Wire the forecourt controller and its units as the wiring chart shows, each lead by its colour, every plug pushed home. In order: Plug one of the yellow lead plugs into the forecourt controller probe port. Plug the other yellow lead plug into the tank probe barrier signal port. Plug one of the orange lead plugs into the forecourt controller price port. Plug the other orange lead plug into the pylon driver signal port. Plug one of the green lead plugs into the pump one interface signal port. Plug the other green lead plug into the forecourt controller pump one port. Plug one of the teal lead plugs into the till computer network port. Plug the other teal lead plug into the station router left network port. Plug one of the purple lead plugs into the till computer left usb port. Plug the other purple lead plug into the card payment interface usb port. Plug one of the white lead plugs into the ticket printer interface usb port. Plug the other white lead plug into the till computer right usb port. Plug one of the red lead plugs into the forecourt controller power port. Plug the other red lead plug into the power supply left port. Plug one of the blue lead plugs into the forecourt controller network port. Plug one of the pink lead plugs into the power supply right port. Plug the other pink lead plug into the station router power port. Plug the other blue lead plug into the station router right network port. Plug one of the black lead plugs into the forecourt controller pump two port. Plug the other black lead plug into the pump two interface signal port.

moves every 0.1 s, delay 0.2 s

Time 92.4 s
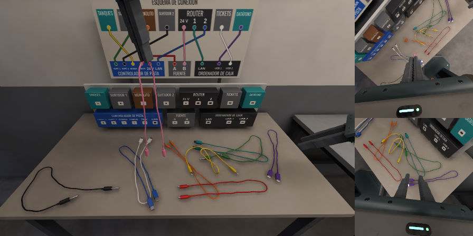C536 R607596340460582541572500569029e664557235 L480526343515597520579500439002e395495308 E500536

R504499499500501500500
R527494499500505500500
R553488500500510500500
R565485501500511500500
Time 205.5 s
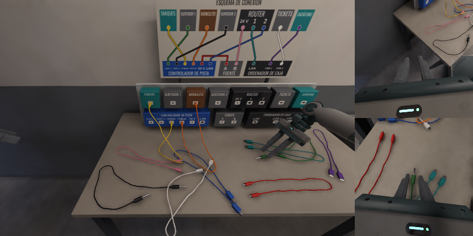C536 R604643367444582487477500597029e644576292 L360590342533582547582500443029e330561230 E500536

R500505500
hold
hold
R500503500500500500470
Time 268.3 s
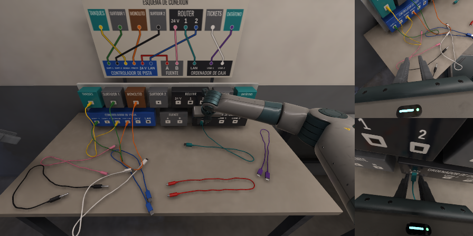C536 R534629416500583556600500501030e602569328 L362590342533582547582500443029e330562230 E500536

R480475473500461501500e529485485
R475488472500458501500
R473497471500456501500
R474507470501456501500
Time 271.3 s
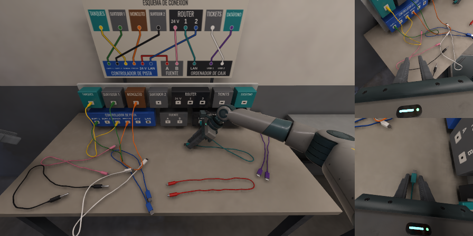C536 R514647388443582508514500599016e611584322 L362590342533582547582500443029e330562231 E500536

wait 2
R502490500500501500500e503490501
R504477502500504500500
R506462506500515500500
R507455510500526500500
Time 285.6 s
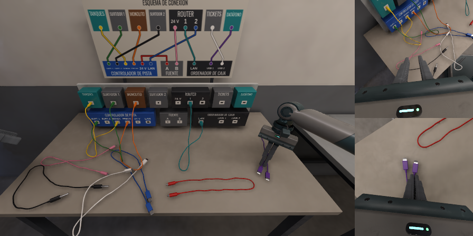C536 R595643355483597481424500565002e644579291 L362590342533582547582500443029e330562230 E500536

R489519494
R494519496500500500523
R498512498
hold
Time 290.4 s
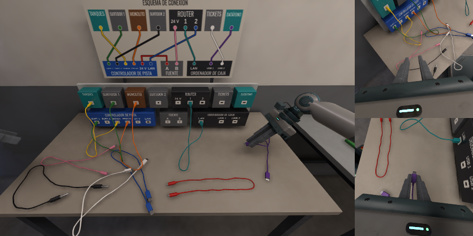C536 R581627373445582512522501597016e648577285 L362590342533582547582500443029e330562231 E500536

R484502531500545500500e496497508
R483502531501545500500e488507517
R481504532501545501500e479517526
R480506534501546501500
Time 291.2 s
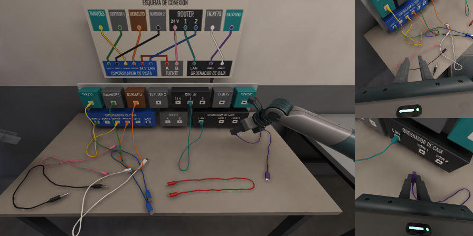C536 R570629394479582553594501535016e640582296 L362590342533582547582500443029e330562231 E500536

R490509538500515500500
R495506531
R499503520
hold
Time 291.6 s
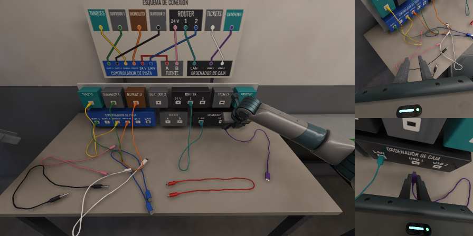C536 R564633410499582557600501501016e623587312 L362590342533582547582500443029e330562230 E500536

hold
hold
hold
R500500500
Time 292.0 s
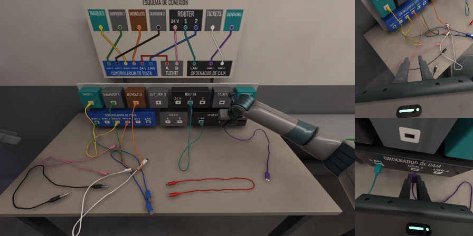C536 R564633414500582557600501500016e621587313 L362590342533582547582500443029e330562230 E500536

R501500502
R501499504
R501499505
R500499506
R500500507
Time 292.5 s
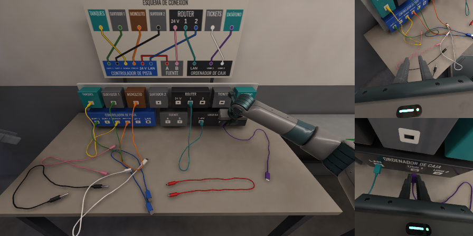C536 R564633415500582557600501500016e620587314 L362590342533582547582500443029e330562230 E500536

R500500507
R500500507
R501500509
R501500510
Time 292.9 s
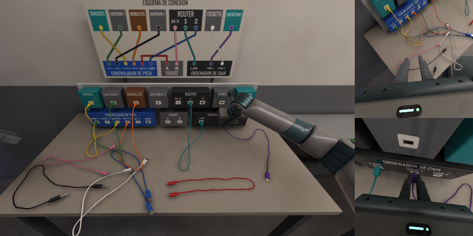C536 R564633417499583556600501500016e619587315 L362590342533582547582500443029e330562231 E500536

R501500511
hold
hold
hold
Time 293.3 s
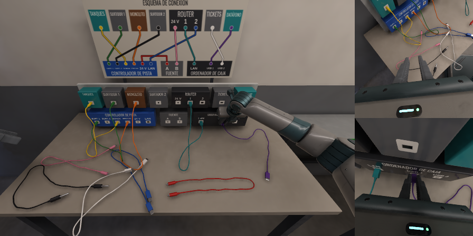C536 R564633419499583556600501500016e618587316 L362590342533582547582500443029e330562231 E500536

R501500503501500500500
R500500499501500500514
R500500499500500500500
hold
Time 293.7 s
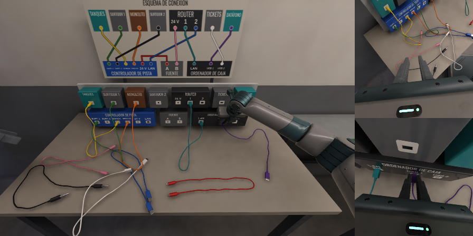C536 R564633419500583555600501500018e617587316 L362590342533582547582500443029e330562231 E500536

hold
R501497497e503496499
R501489492501499500500
R500478485501496500500
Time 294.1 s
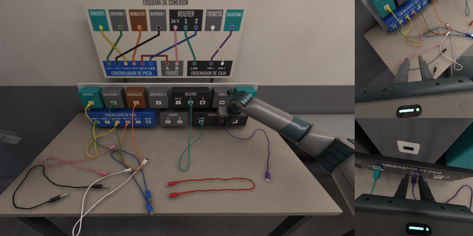C536 R564633418500583555600501500030e617586316 L362590342533582547582500443029e330562231 E500536

R499465476500487500500
R499457469500476500500
R496456463500465500500
R493461458500458500500
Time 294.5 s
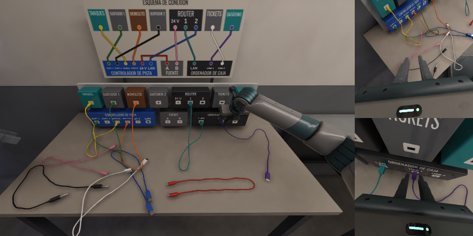C536 R563625413495583555600500508030e621583314 L362590342533582547582500443029e330562230 E500536

R489472455500454500500
R487481453500452501500
R485492453500451501500
R484499453500451501500e511500488
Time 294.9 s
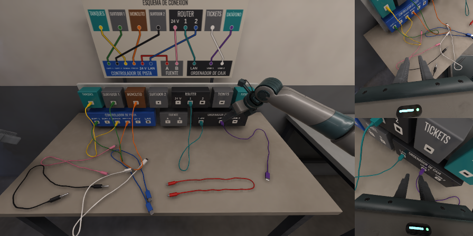C536 R560613398468583546581499558030e634577304 L362590342533582547582500443029e330562231 E500536

R484505454500451501500e504502495
R484508455500451501500
R485510456500450501500
R485511457499450501500
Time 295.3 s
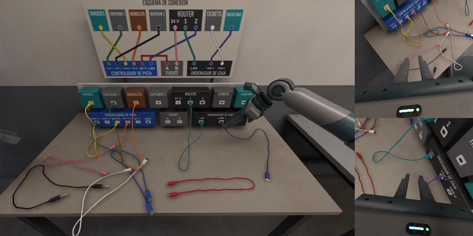C536 R555613385450583525544499590030e637577301 L362590342533582547582500443029e330562231 E500536

R485513457499451501500
R485514456499451501500
R485515455500451501500
R486516454500452501500e475507521
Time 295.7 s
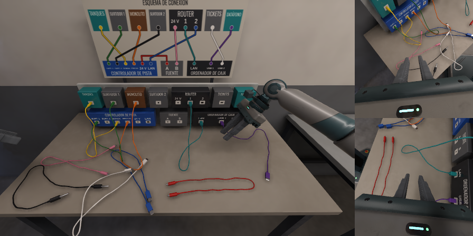C536 R550617370444583494489500599030e633579304 L362590342533582547582500443029e330562231 E500536

R486518451500453500500e475507520
R486519450499454500500e475508518
R487520452499460500500
R489519458499466500500e483505511
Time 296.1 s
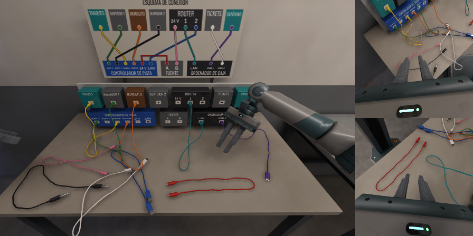C536 R544623353458582462433500574030e624583312 L362590342533582547582500443029e330562231 E500536

R493519468500476500500e490499508
R496516478500484500500e495496505
R498511488500491500500e496500503
Re498501501
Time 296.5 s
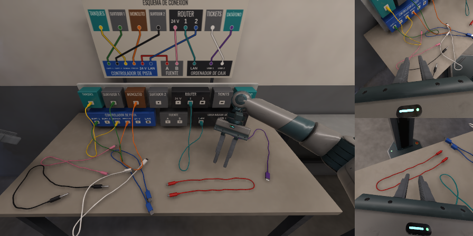C536 R541630341472582450413500548030e619584315 L362590342533582547582500443029e330562231 E500536

hold
R501500499
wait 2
B500497500
B500487500
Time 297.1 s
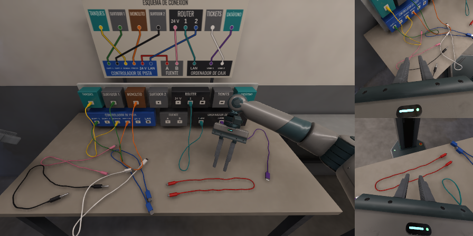C536 R541631340474582449411500545030e619584316 L362590342533582547582500443029e330562231 E500536

B501474500
B502460499
B502449499
B502441499
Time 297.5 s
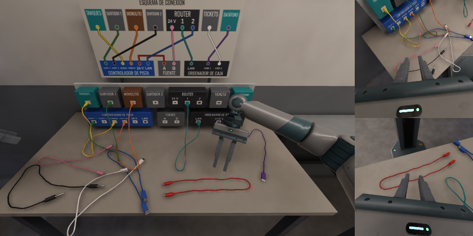C536 R541631340475582449411500545030e618584316 L362590342533582547582500443029e329562231 E500536

B502438500
B502437499
B502440499
B502445499
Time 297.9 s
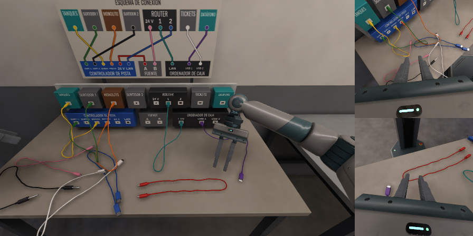C536 R541631340474582449411500545030e619584316 L362590342533582547582500443029e330562231 E500536

B502455500
B501466500
B501480500
hold
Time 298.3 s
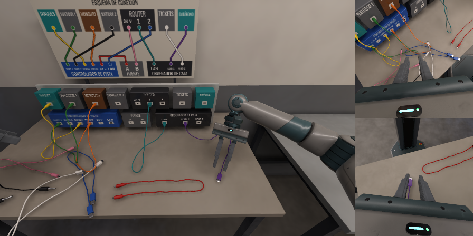C536 R540631340474582449411500545030e618584316 L361589342532582547582500443029e329562230 E500536

R498500499
hold
hold
hold
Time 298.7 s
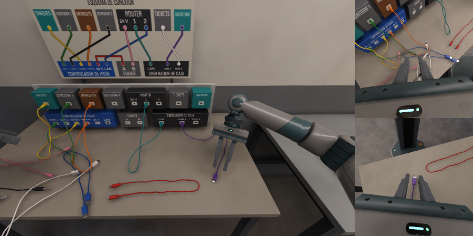C536 R541631340474582449411500545030e619584316 L362590342533582547582500443029e331562230 E500536

hold
hold
R497517500
R494534500
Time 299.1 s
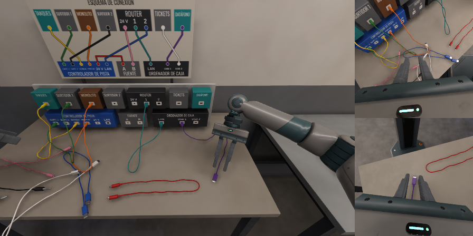C536 R541631340474582449411500545030e619584316 L362590342533582547582500443029e330562230 E500536

R494542499
R497538499
R499528499
R500519499
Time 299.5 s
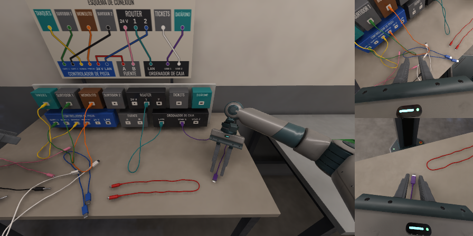C536 R539642340474582449411500545030e617590315 L362590342533582547582500443029e330562230 E500536

R500511499
hold
hold
R501502500500500500470
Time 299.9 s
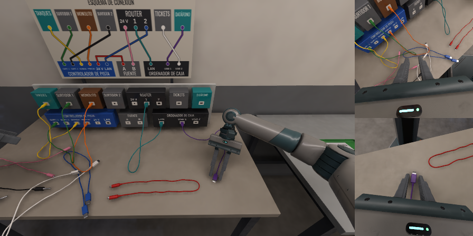C536 R539647340474582449411500545030e616593315 L362590342533582547582500443029e330562231 E500536

hold
hold
hold
hold
hold
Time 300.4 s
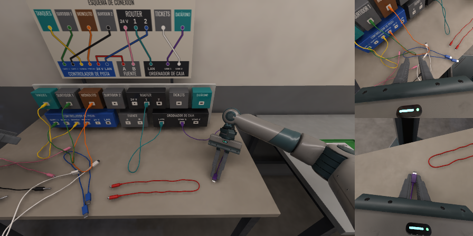C536 R539647340474582448411500545016e616593315 L362590342533582547582500443029e330562231 E500536

R501491502
R502479507501503500500
R502466515501513500500e509481501
R502460522500525500500e518478495
R501461529500535500500
R500465533500541500500
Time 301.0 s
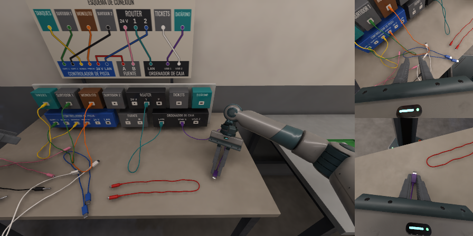C536 R539640343471582451414500552016e619588315 L362590342533582547582500443029e330562230 E500536

R499470534500544500500
R499473534500545500500
R499476533501546500500
R498478533501546500500e523488482
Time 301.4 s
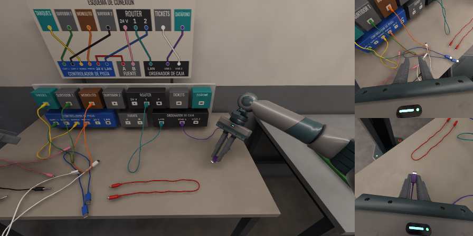C536 R539628354452583470447501585016e627583310 L362590342533582547582500443029e330562230 E500536

R497480532501546501500e520488484
R497482532500546501500
R497483532500547501500
R497483532500547500500
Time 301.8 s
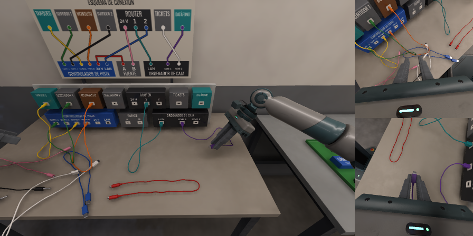C536 R538621366444583499498500600016e633579305 L362590342533582547582500443029e330562231 E500536

R496482533500547500500
R496482533500546500500
R495482534501546500500
R494482534500546500500
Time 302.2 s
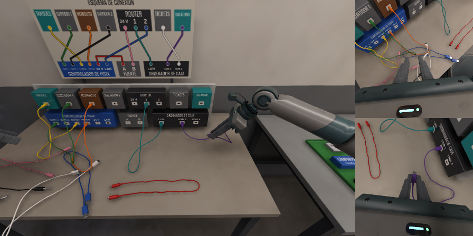C536 R537616377452583528550500587016e633576306 L362590342533582547582500443029e330562231 E500536

R494481535500546500500
R493479537500545500500e457485537
R491476539501545500500
R490475541501542499500
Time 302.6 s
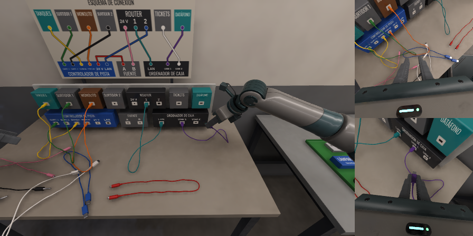C536 R535610389472583548587501550016e623573315 L362590342533582547582500443029e330562231 E500536

R489477542500533499500
R490482541500523499500
R493490535500512500500
R497497528
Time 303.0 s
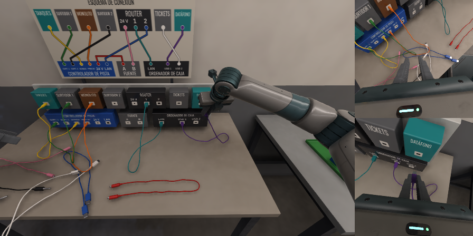C536 R533603401494583555599500511016e609568325 L362590342533582547582500443029e330562231 E500536

R500500517
hold
hold
hold
